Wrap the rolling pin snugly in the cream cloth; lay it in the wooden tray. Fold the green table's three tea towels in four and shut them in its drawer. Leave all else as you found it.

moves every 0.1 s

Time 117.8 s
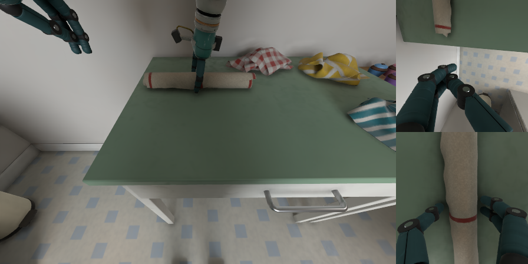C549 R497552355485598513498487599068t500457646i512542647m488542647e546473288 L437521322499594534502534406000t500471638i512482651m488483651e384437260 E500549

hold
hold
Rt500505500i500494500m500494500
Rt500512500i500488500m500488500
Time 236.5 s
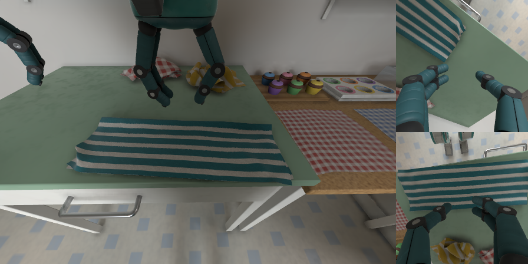C546 R493526297500600500400500506038t500472646i512527647m488527647e561436286 L423521300500600509414505448051t500534646i512467647m488467647e374438245 E500546

R500500501
L501500501
hold
L499500500
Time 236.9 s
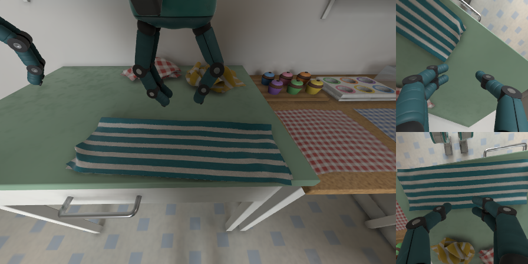C546 R493526297500600500400500506038t500472646i512527647m488527647e560436286 L423520300500600509414505449051t500534646i512467647m488467647e374438245 E500546

L499500500
L499500501500499500500
hold
L500500500
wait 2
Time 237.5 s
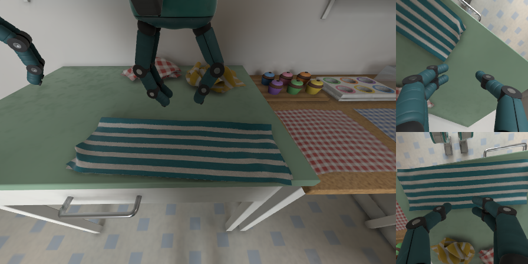C546 R493526297500600500400500506038t500472646i512527647m488527647e560436286 L423520300500600509415505448051t500534646i512467647m488467647e374438245 E500546

R498510499500500499500
R496520499
R496524499500499499500
R495522499
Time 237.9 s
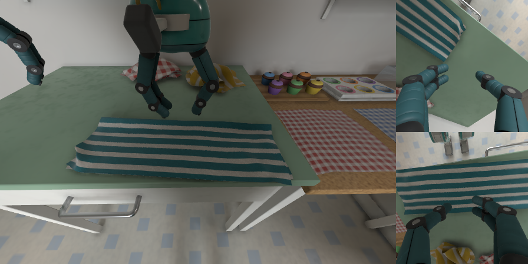C546 R492533297501600500400501505038t500472646i512527647m488527647e558440287 L423521300500600509415505448051t500534646i512467647m488467647e374438245 E500546

R495522499e489512502
R496523499500499499500e488512502
R496522499
R496522499
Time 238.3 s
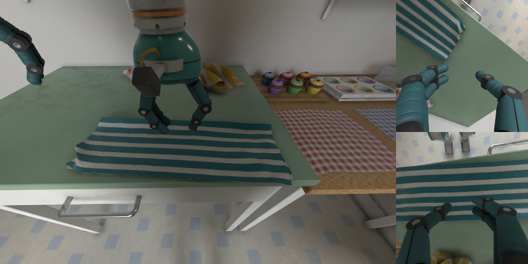C546 R490542296502600500400502504038t500472646i512527647m488527647e553446288 L423520300500600509415505448051t500534646i512467647m488467647e374438245 E500546

R497518500
R499515499
R500514500
R500513500
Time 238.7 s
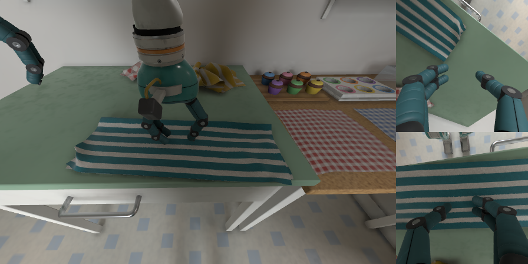C546 R489550296502600500400502504038t500472646i512527647m488527647e551451289 L423520300500600509415505448051t500534646i512467647m488467647e374438245 E500546

R500508500
hold
hold
hold
R500500500500500499500
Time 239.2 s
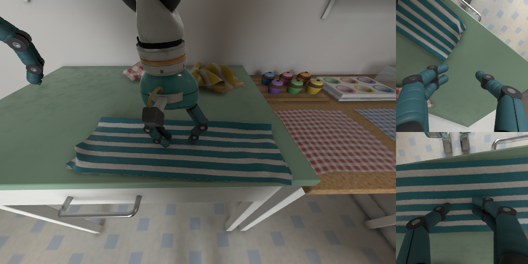C546 R489552296502600500400502504038t500472646i512527647m488527647e551453289 L423520300500600509415505448051t500534646i512467647m488467647e374438245 E500546

hold
R500502500
R500505500
R500506500
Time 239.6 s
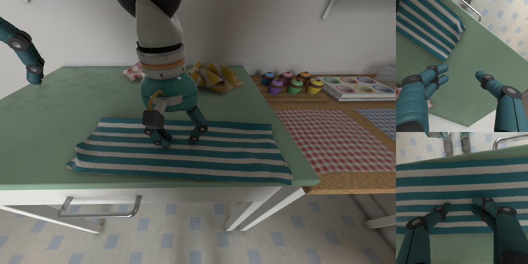C546 R489553296503600500400503504038t500472646i512527647m488527647e550454289 L423520300500600509415505448051t500534646i512467647m488467647e374438245 E500546

R500506500
R500506500
R500505500
R501504500i500501500m500501500
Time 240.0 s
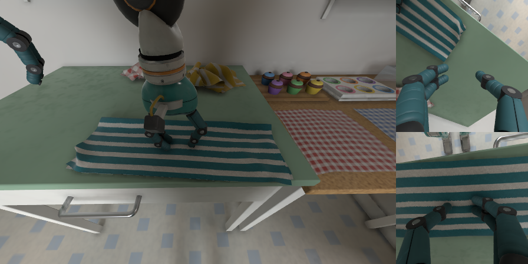C546 R489555296503600500400503504037t500472646i512526647m488526646e550455289 L423520300500600509415505448051t500534646i512467647m488467647e374438245 E500546

hold
Ri500502500
Rm500502500
Rt500505500i500497501m500497501
Rm500496501
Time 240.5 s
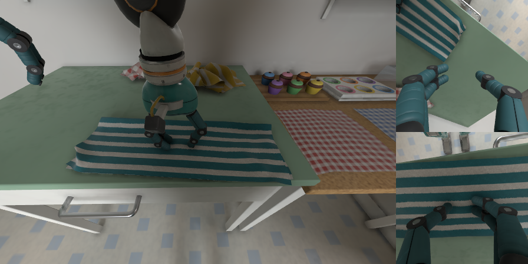C546 R489555296502600500400502504034t500474646i512525646m488525646e550455289 L423520300500600509415505448051t500534646i512467647m488467647e374438245 E500546

Rt500506500i500496501
R502503500t500506500i500495500m500495500
Rt500506500i500495500m500495500
Rt500506500i500495500m500495500
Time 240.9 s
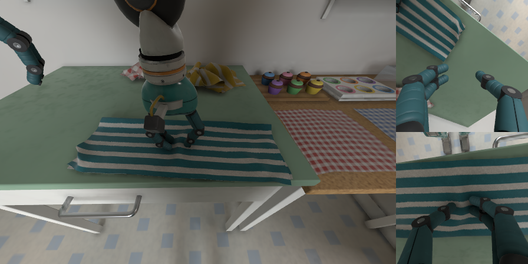C546 R489555296502600500400502504024t500480646i512521647m488521647e550455289 L423520300500600509415505448051t500534646i512467647m488467647e374438245 E500546

Rt500506500i500495500m500495500
Rt500506500i500495500m500495500
Rt500506499i500495500m500495500
Rt500506499i500495500m500495500
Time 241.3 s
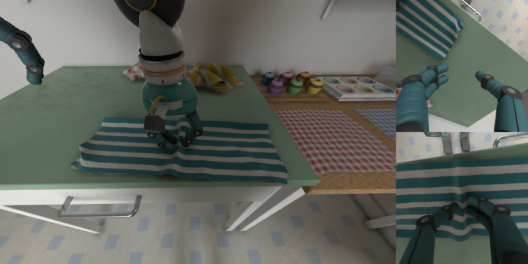C546 R489555296502600500400502504012t500487646i512517647m488516646e550455289 L423520300500600509415505448051t500534646i512467647m488467647e374438245 E500546

Rt500506500i500495500m500495500
Rt500505500i500495500m500495500
Rt500506500i500495500m500495500
Rt500501499i500494500m500495500
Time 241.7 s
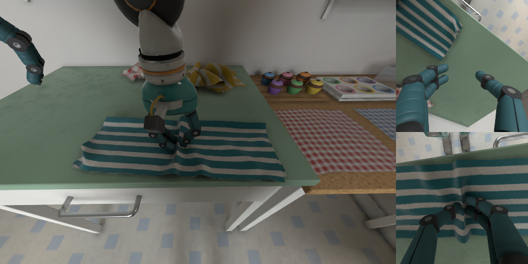C546 R489555296503600500400503504005t500491646i512514647m488512647e550455289 L423520300500600509415505448051t500534646i512467647m488467647e374438245 E500546

Rm500494500
Ri500499499m500494499
Rm500494499
Rt500501500m500494500
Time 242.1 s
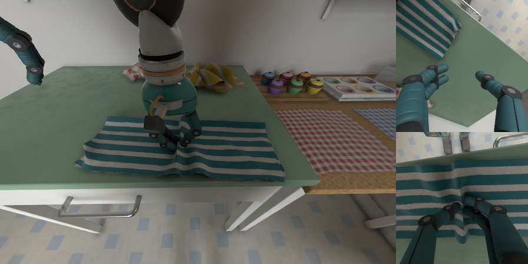C546 R489555296503600500400503504004t500489646i512512646m488508647e550455289 L423520300500600509415505448051t500534646i512467647m488467647e374438245 E500546

Ri500499500m500499500
Rt500509496i500493498m500493497
Rt500518491i500486495m500487493
Rt500522488i500483493m500483491
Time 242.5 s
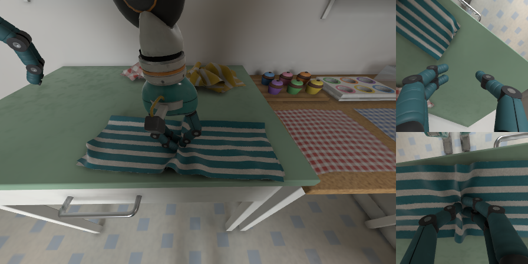C546 R489555296503600500400503504000t500492644i512507645m488506646e550455289 L423520300500600509415505448051t500534646i512467647m488467647e374438245 E500546

hold
hold
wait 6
R500499500
R500496500e500494500
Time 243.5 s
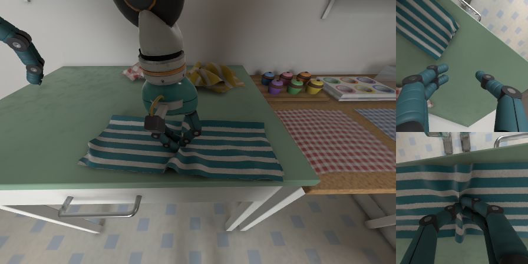C546 R489554296503600500400503504000t500493644i512506644m488506646e550455289 L423520300500600509415505448051t500534646i512467647m488467647e374438245 E500546

R500493500e500492500
R501492499e502493499
R500489500e503492499
R500486500
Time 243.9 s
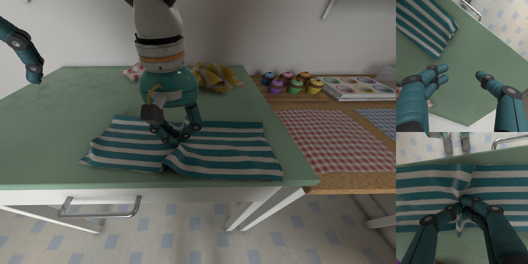C546 R489550296503600500400503504000t500493644i512506644m488505646e550452289 L423520300500600509415505448051t500534646i512467647m488467647e374438245 E500546

R500485499
R500484500
R500484501
R500484500
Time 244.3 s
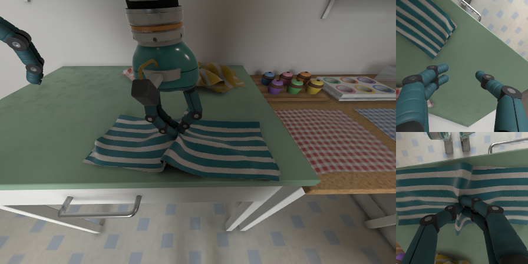C546 R489543296503600500400503504000t500493644i512506644m488505646e552447289 L423520300500600509415505448051t500534646i512467647m488467647e374438245 E500546

R499485499
R500486500
R500491500
R500497500
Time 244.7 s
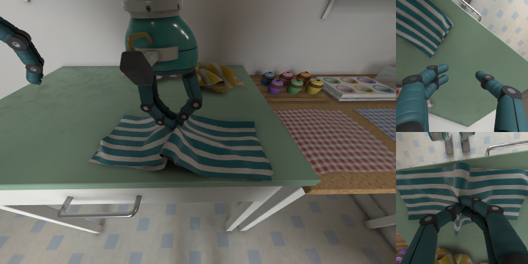C546 R489538296503600500400503504000t500493644i512506644m488505646e553444288 L423520300500600509415505448051t500534646i512467647m488467647e374438245 E500546

hold
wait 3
R500492502
R500484503e502488498
R500481504
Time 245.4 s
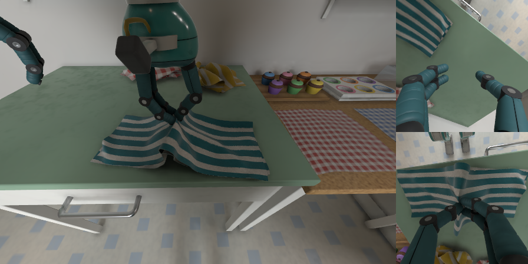C546 R489534297503600500400503504000t500494644i512506644m488505646e553442288 L423520300500600509415505448051t500534646i512467647m488467647e374438245 E500546

R500481503
R500481504
R500481504
R500481504
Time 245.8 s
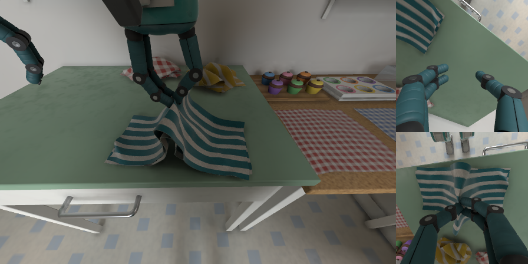C546 R489526299503600500400503504000t500494644i512506644m488505646e555437287 L423520300500600509415505448051t500534646i512467647m488467647e374438245 E500546

R499481504
R499481504
R500482503e502489496
R500481503e502488496
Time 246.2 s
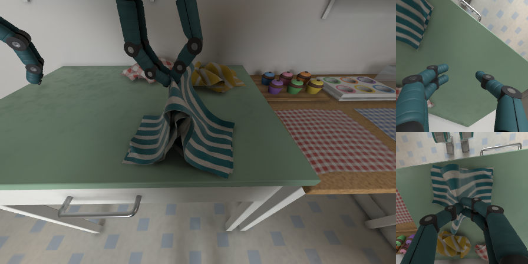C546 R489519300503600500400503504000t500494644i512506644m488505646e556433286 L423520300500600509415505448051t500534646i512467647m488467647e374438245 E500546

R500481504e502490497
R500482505e502492498
R500481507e502492497
R500480507e502492497
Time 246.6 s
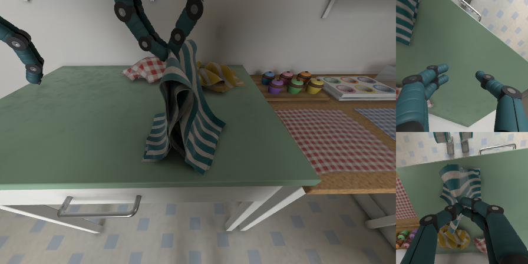C546 R489509302503600500400503504000t500494644i512506644m488505646e557429284 L423520300500600509415505448051t500534646i512467647m488467647e374438245 E500546

R500481506e501493497
R500482506e501494497
R500480507e500492496
R500481507
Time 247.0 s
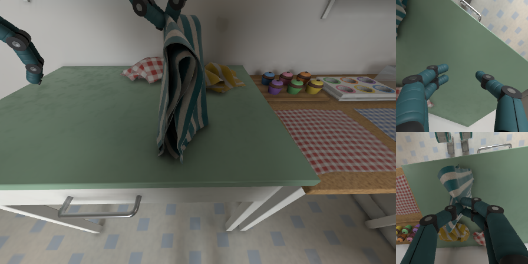C546 R489501305503600500400503504000t500494644i512506644m488505646e557426283 L423520300500600509415505448051t500534646i512467647m488467647e374438245 E500546

R500481507
R500481507
R500482507
R499489504
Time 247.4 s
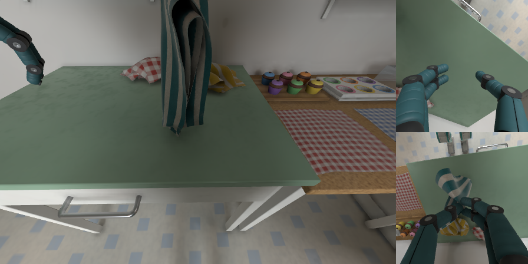C546 R489493308503600500400503504000t500494644i512506644m488505646e557424282 L423520300500600509415505448051t500534646i512467647m488467647e374438245 E500546

hold
R500500500
hold
hold
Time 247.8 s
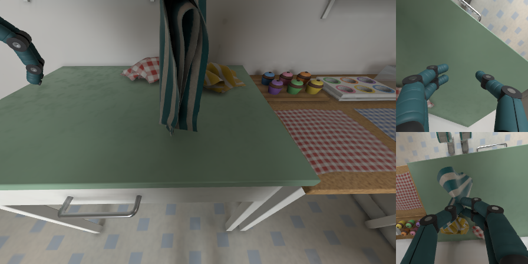C546 R489492309503600500400503504000t500494644i512506644m488505646e556424282 L423520300500600509415505448051t500534646i512467647m488467647e374438245 E500546

hold
E500497
E500479
E500452
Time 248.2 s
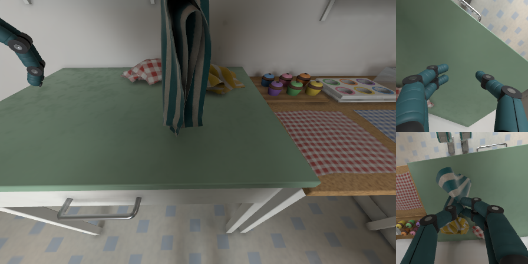C545 R489492308503600500400503504000t500494644i512506644m488505646e556424282 L423521300500600509415505448051t500534646i512467647m488467647e374438244 E500545

E500429
E500426
E500446
hold
